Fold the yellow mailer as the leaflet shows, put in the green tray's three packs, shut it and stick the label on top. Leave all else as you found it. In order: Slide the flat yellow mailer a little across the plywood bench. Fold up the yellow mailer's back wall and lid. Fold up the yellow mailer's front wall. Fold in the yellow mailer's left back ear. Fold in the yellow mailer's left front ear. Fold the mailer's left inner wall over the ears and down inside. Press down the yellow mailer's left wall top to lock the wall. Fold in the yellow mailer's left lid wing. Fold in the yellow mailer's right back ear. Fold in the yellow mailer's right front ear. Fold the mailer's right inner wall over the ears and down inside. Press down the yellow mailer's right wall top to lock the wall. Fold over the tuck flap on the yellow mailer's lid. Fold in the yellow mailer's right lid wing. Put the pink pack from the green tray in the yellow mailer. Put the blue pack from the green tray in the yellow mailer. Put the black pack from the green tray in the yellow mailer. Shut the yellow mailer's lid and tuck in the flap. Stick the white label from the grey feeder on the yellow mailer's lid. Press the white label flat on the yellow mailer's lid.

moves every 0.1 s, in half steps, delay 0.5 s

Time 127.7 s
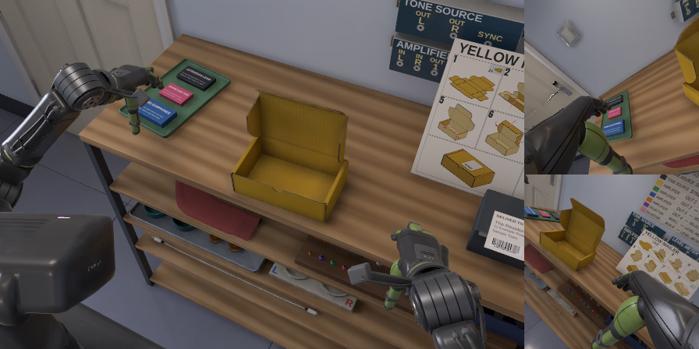C550 R548696362487597521525482595096t515488623i521606624m504606625r487607622l472603603e560669254 L433688458506598520468521407096t515513623i521394624m504394625r487393622l472396603e364692409

B540518497
B544520497
B541519498
B531514499
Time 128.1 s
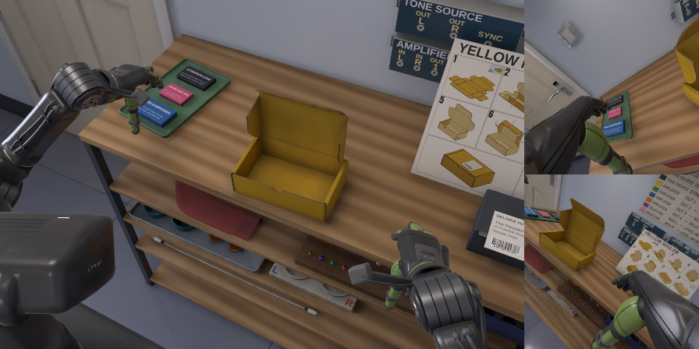C550 R549695363487597522525482595096t515488623i521606624m504606625r487607622l472603603e560669257 L434687459506598520468521408096t515513623i521394624m504394625r487393622l472396603e364692412

B516507499
L500490486
hold
hold
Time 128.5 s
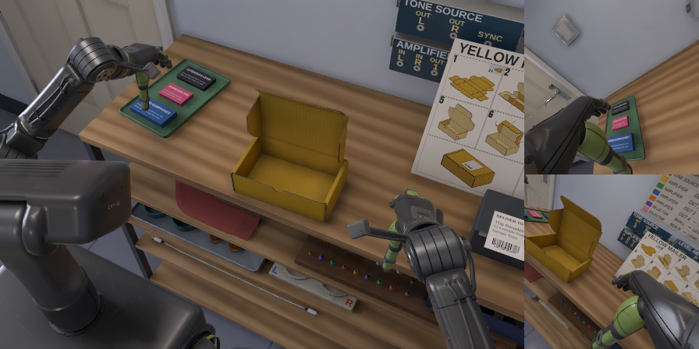C550 R550696384487597521526483595096t515488623i521606624m504606625r487607622l472603603e562669276 L437689482506598519468520408096t515513623i521394624m504394625r487393622l472396603e367692432

hold
hold
hold
hold
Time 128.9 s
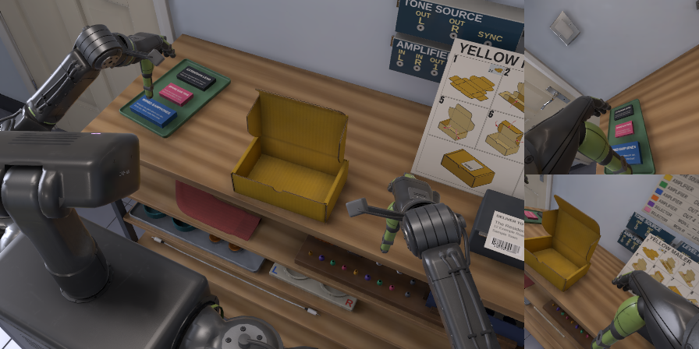C550 R551696387487597521526482595096t515488623i521606624m504606625r487607622l472603603e561669279 L437688485507598520467521408096t515513623i521394624m504394625r487393622l472396603e367692437

hold
hold
L497502504500502500500t500499500i500502501m500502500r500501500l500501501
L497522526493512505500t500488501i500517501m500513500r500512500l500510505
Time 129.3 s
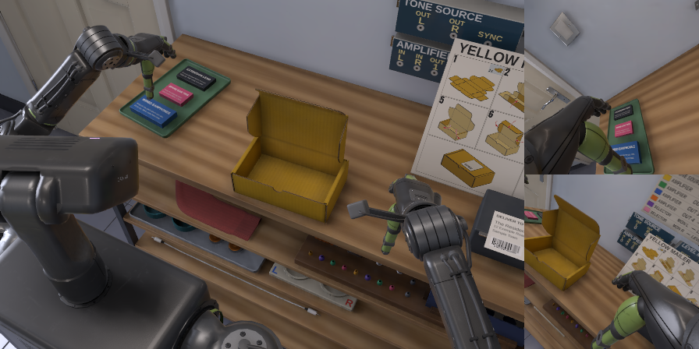C550 R551696388487597521526483595096t515488623i521606624m504606625r487607622l472603603e562669280 L437688485507598519467520408096t515513623i521394624m504394625r487393622l472396603e367692436

L496544548486524512500t500486501l500509505
L497554556484530514500t500485501i500513500m500513500r500511500l500508504
L496554558486530512500t500488500i500505500m500511500r500511500l500509503
L496554562489526511500t500494500i500504500m500505500r500510500l500505502
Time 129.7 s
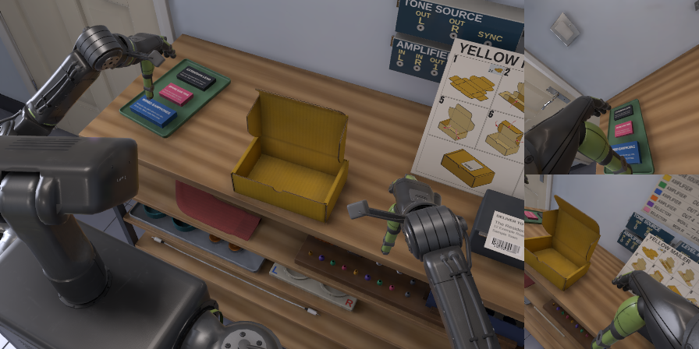C550 R551696387487597521526482595096t515488623i521606624m504606625r487607622l472603603e562669280 L437688485507598519467521408096t515512623i521394624m504394625r487393622l472397603e367692436

L495554566491520509500t500496500m500505500r500504500l500504501
L492554574t500492500i500505500m500501500r500502500
L492552574500504502500t500499500i500501500m500500501l500501500
L494530546m500501500
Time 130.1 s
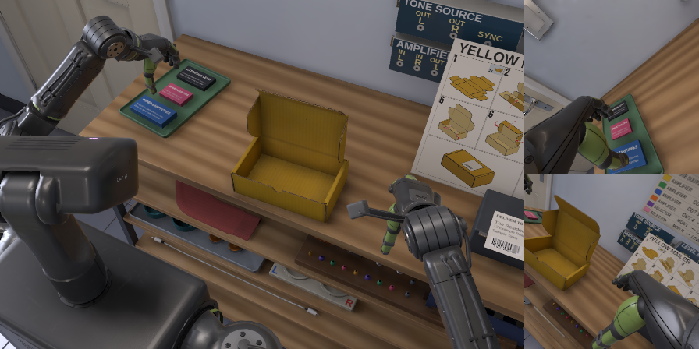C550 R551696387487597521526482595096t515488623i521606624m504606625r487607622l472603603e562669280 L437698495500600509450508414072t515497624i521411625m504409625r487406622l472407608e368692437

hold
L498496500
hold
L500504500
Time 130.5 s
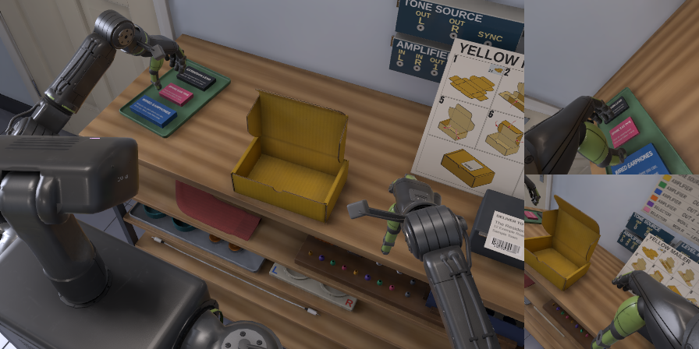C550 R551696387487597521526482595096t515488623i521606624m504606625r487607622l472603603e562669280 L435712512495600502439499421058t515488624i521417625m504414625r488414622l472412609e377692439

L502530500
L502556500500502500500
L502554500
L500540500
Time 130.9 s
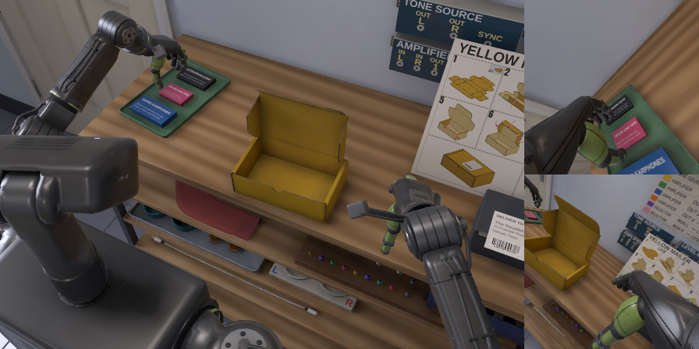C550 R551696387487597521526482595096t515488623i521606624m504606625r487607622l472603603e562669279 L435713514495600503439499421061t515491624i521416625m504415625r488414622l472412609e378692439

L500532498
L498528498
L500516500
hold
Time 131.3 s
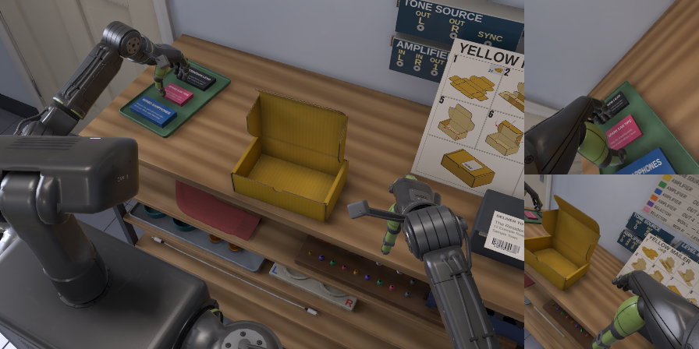C550 R551696387487597521526483595096t515488623i521606624m504606625r487607622l472603603e562669280 L436723514495600502438499421061t515491624i521416625m504415625r488414622l472412609e378696438

hold
hold
L498504498t500487500i501512500m500512500r500512500l500511500
L498500498
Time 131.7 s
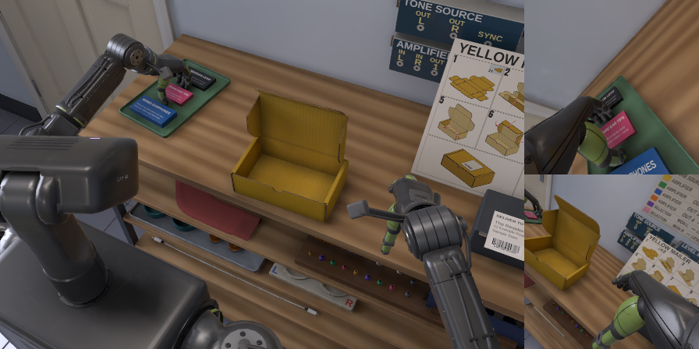C550 R551696387487597521526482595096t515488623i521606624m504606625r487607622l472603603e562669279 L436728514496600503438500421061t515492624i521416625m504415625r488414622l472412609e378698437

Lm500511500r500512500l500510499
Lt500502500i500499500m500501500l500503499
Lt501487498i499506499m500502499r500502499l500503500
Lt502472494i499513498m500506498r500504499
Lt503461488i499519496m500509497r500505499
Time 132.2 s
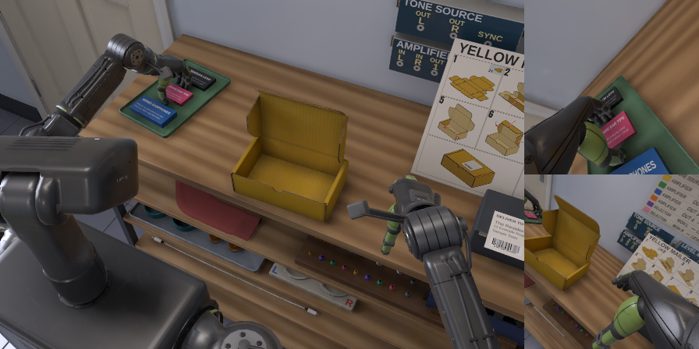C550 R551696387487597521526482595096t515488623i521606624m504606625r487607622l472603603e562669280 L436728514496600503438500421052t515487624i521421625m504421625r487420622l472419610e378698437

Lm500510497
Lt502463488i500522495m500513497l500503500
L496502499500500500500r501506499
hold
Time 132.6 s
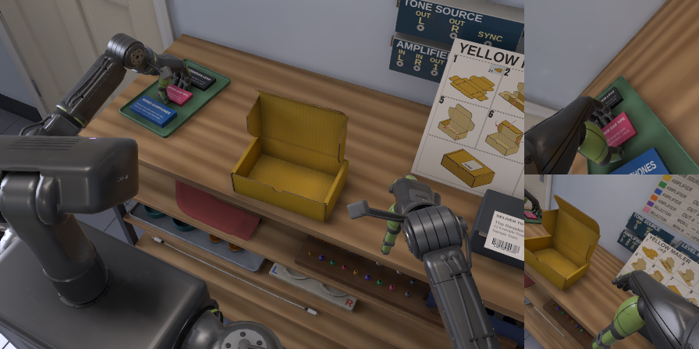C550 R551696387487597521526482595096t515488623i521606624m504606625r487607622l472603603e562669280 L436728514496600503438500421043t516483624i521425625m504425625r487426622l472426609e378698437

Lt501466489i499521495m501511497
L498494498t500471492i499517496m501510497r500504499
L499456496t499474493i500516497m501509498
L501412492t499475494
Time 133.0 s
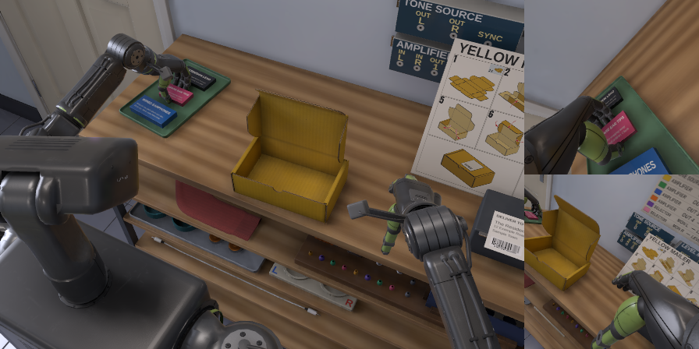C550 R551696387487597521526482595096t515488623i521606624m504606625r487607622l472603603e562669280 L436728514496600503438500421041t516481624i521425625m504426625r487427622l472428609e378698437

L509394477t499477494i500515497m500508498
L518404458t499477495i499514497r501503499
L527438435500490500500t499478495i499513498m500507498
L538472414500480500500t499476495e488504496
L543494403498478500500t500474494i500514497m500508498e495512495
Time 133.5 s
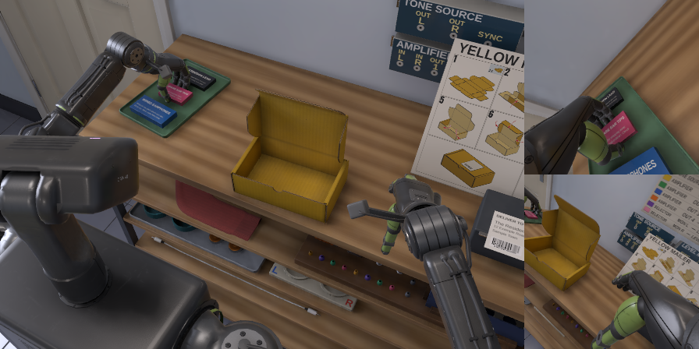C550 R551696388487597521526483595096t515488623i521606624m504606625r487607622l472603603e562669280 L436721514496600503438500421041t516482624i521425625m504426626r487427622l472429609e378695438

L543500401498478500500t501473493i500515496e507520495
L543502401498476500500
L544502399498476500500t501472493i500514497
L546502399498476500500t502470492i500516496m501509497
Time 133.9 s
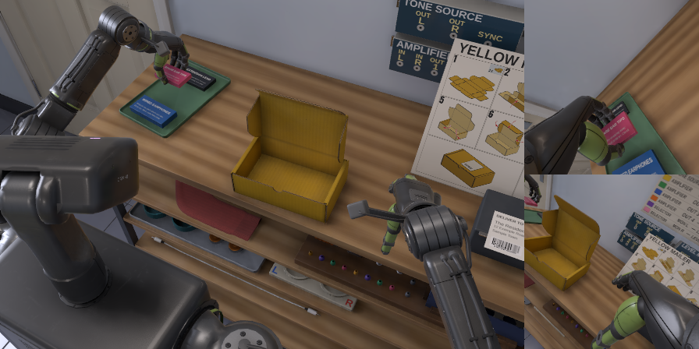C550 R551696387487597521526482595096t515488623i521606624m504606625r487607622l472603603e562669279 L441705503496600504442500418042t515483624i521426626m504426626r488427622l472429609e377692439

L545502401498476502500t502469491e543492510
L543502401498478502500e540468515
L544500399498478500500e542440520
L548500397498476500500e541400526
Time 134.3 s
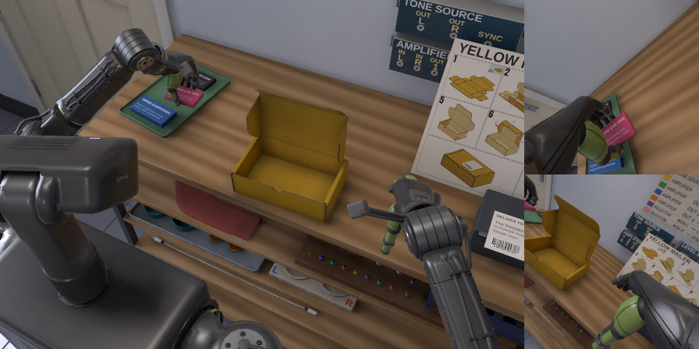C550 R551696387487597521526483595096t515488623i521606624m504606625r487607622l472603603e562669280 L449704484496600503456501410042t514483624i521426625m504426626r488426622l472429609e379695438

L545502401496476499500e550382521
L547502405496478499500t502471492m500510497e572392507
L556502413498480500500e590404494
L574502431498488502500t502472493i499516497e601418481
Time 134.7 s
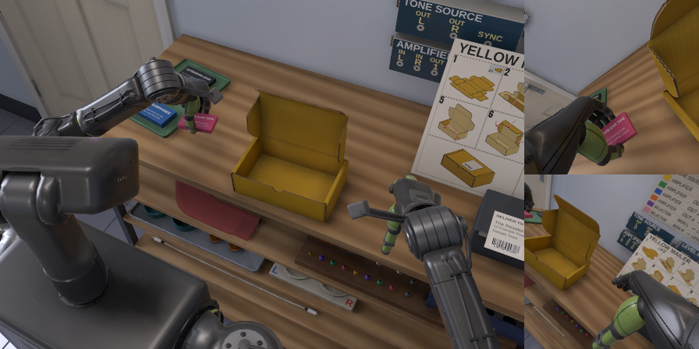C550 R551696387487597521526483595096t515488623i521606624m504606625r487607622l472603603e562669280 L459705462495600502473501404041t514482624i522426625m504426625r488426622l472429609e387694440

L587504449e603430469
L596504458e598436461
L597504468t501473494i499515497m500509498r500503500e591444454
L598506493500500498500t501474494e580472456
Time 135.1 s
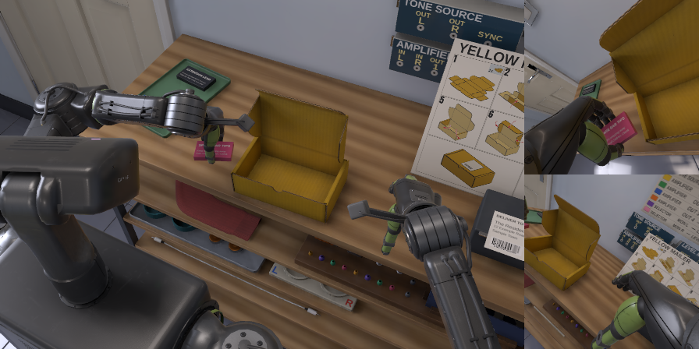C550 R551696387487597521526483595096t515488623i521606624m504606625r487607622l472603603e562669280 L469705440495600501490500401041t514482624i522426625m504426625r488426622l472429609e399672444

L591506516e569500463
L554504517t501475494i500514497
Lm500508498
hold
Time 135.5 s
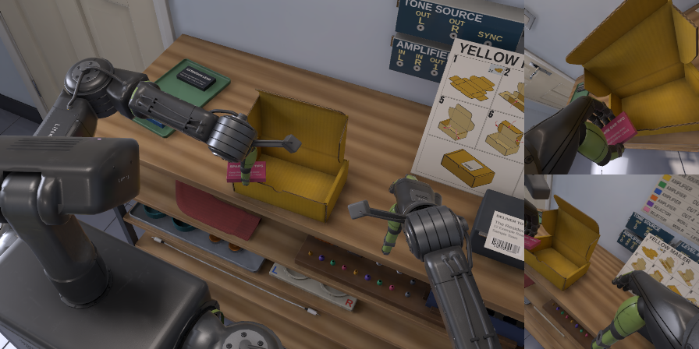C550 R551696387487597521526483595096t515488623i521606624m504606625r487607622l472603603e562669280 L488707427494600500495500400041t515482624i521426625m504426625r488426621l472429609e421655437

L496498499
L500502502t502474494i499515497r500504499
L511520522
L521544539
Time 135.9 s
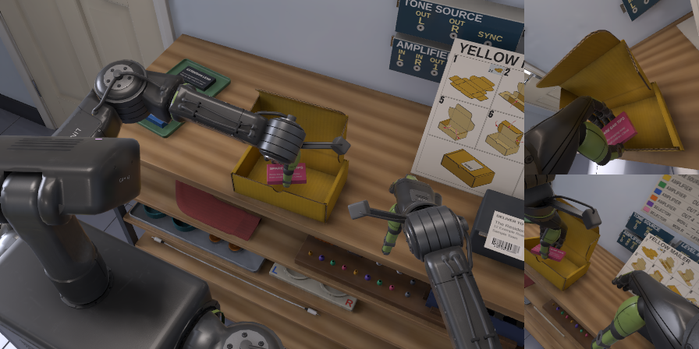C550 R551696387487597521526483595096t515488623i521606624m504606625r487607622l472603603e562669280 L506708428494600500496500400042t515482624i521426625m504426626r488426622l472429609e436652429

L514566530e510556503
L503578510e503568506
L498564500e501560504
L496540499t500480496i500511498m500507498r500502500e502546502
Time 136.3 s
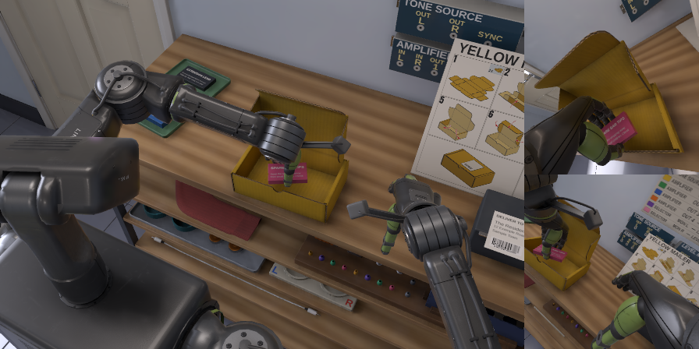C550 R551696387487597521526482595096t515488623i521606624m504606625r487607622l472603603e562669280 L507709429494600500495500400042t515482624i521425625m504426626r488426622l472429609e436654429

L496518499t500493499i500504499m500502499r500501500e500528500
Lt500501500i500499500m500499500r500499500l500499500
Lt500503500i500496500m500496500r500497500l500496500
Lt500504500i500494500m500495500r500494500l500494500
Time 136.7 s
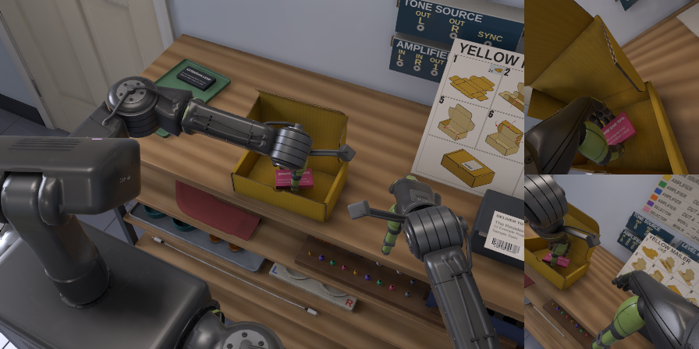C550 R551696387487597521526483595096t515488623i521606624m504606625r487607622l472603603e562669280 L510723434494600500495499400042t515482624i521425625m504426626r487427622l472429609e437664430

Lt500506500i500490500m500492500r500491500l500487500
L498502500i500489500
Lt500503500i501489500m500497500l500492500
hold
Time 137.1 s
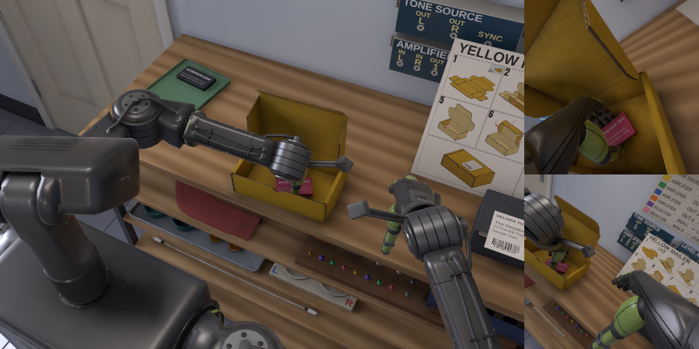C550 R551696387487597521526482595096t515488623i521606624m504606625r487607622l472603603e562669280 L510728434495600500495500400044t515484625i521425625m504425625r487426622l472429609e437670431

hold
Lt500499500
Li500500501
Lm501500500
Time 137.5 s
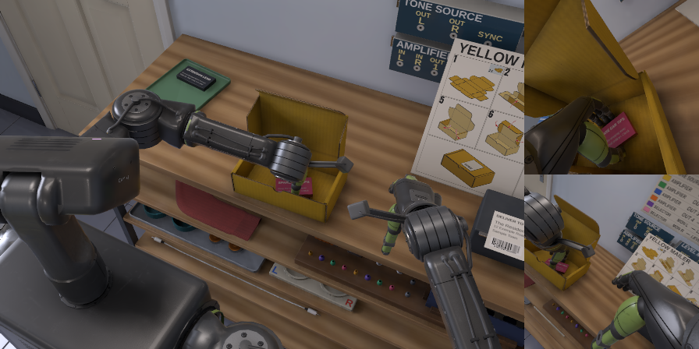C550 R551696387487597521526482595096t515488623i521606624m504606625r487607622l472603603e562669280 L510728434495600500495500400058t515490625i520417625m504417625r487417622l472416609e437670430

Lt500497500i500502500
Lt501490500i500506500m500503500
Lt501482498i499510499m500505499
Lt501478497i499513500m500506499
Lt501488498i500510499m500502499
Lt500498500i500505500m500505500r500510500l500510500
L496494497t500502500i500502500m500503500r500507500l500506500
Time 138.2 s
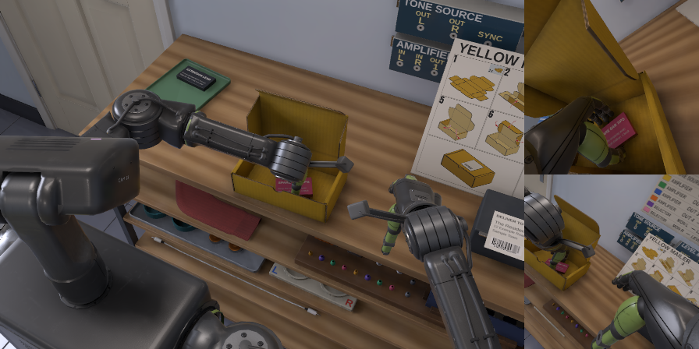C550 R551696387487597521526482595096t515488623i521606624m504606625r487607622l472603603e562669280 L510728434495600501495500400059t515489624i521413625m504417625r487417622l472414610e437670430

L497456496t499500500i500501500m500501500r500501500l500501500
L493414495t500499500i500498500m500497500r500493500l501494500
L474406482t500500499i500495500m500495500r500491500l500491500e487444504
L454422470t500503500i500494500m500494500r500491500e471428508
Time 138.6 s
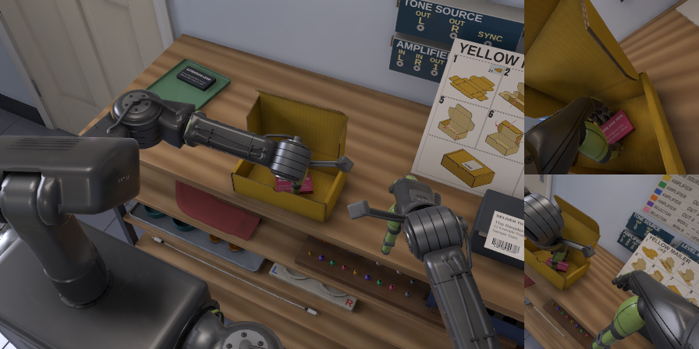C550 R551696387487597521526482595096t515488623i521606624m504606625r487607622l472603603e562669280 L510728434495600501495500400044t516478624i521419625m504420625r487417622l472415610e437670430

L430448465t500513500i500491500m500492500r500492500l500494499e456420510
L411472472i500496500m500495500r500497500e438422514
L399488499l501499500e420448522
L398494525t500504500e408478528
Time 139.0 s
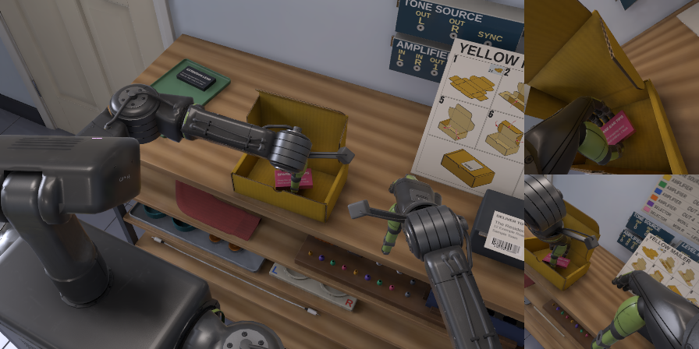C550 R551696387487597521526483595096t515488623i521606624m504606625r487607622l472603603e562669280 L509719433495600500495500400046t515481624i521419625m504420625r487420622l472418610e437666431

L400498541e401498529
L405498548500502502500e398500523
L413498561500512500500t500501500e387504515
L422496572500522500500e380512508
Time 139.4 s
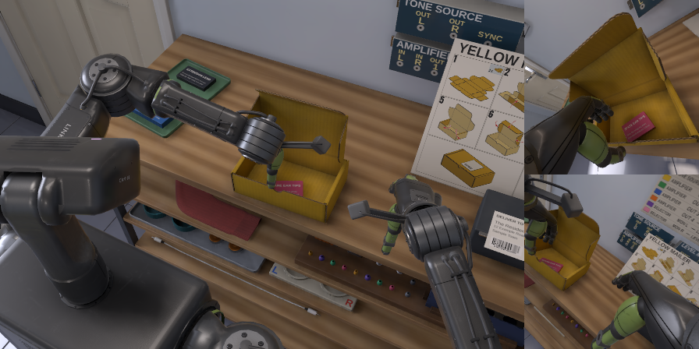C550 R551696387487597521526482595096t515488623i521606624m504606625r487607622l472603603e562669280 L493706427495600501495501400065t515492624i521411625m504412625r487410622l472410609e422647435

L427494579500526500500e381528502
L431496582500528500500
L432498584500528500500
L434496584502528500500
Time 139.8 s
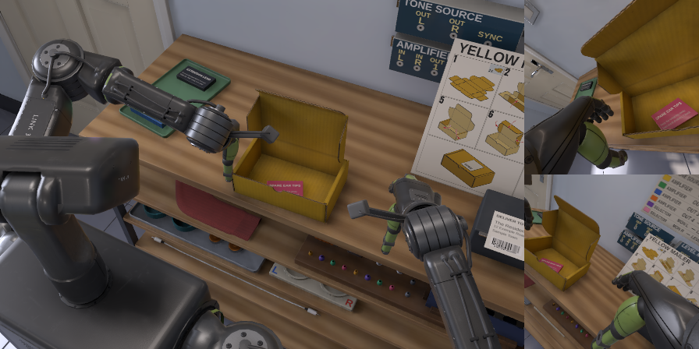C550 R551696387487597521526482595096t515488623i521606624m504606625r487607622l472603603e562669280 L474706435495600501494500400068t515494624i521411625m504412625r487411622l473410609e405647440

L434494584502528500500
L432494584502526500500e429518472
L433496582502526500500e437514472
L433498582502528500500e451516475
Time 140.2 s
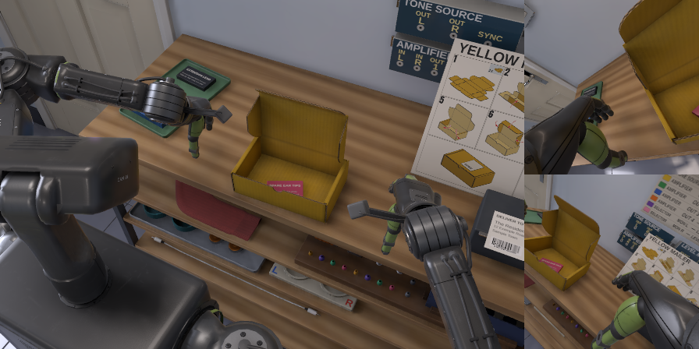C550 R551696387487597521526482595096t515488623i521606624m504606625r487607622l472603603e562669279 L456706455495600501473499404068t515495624i521411625m504412625r487411622l473410609e372653439

L433504582500526500500e462520481
L435514580500520500500e474518486
L439532577502512500500e487518494
L447544568e496518499
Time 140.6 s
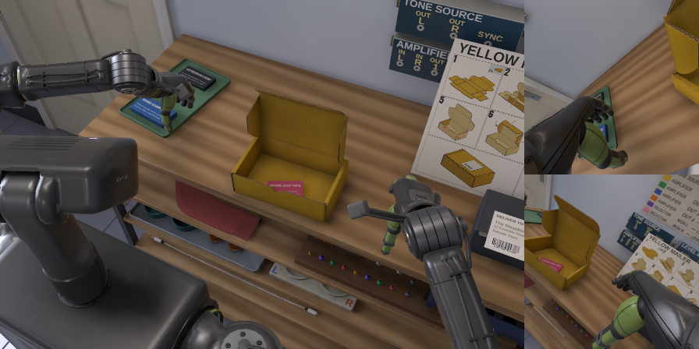C550 R551696387487597521526482595096t515488623i521606624m504606625r487607622l472603603e562669279 L442705474495600502454500411068t515495624i521411625m504412625r487411622l473410609e356658434

L469530538
L490508511
hold
hold
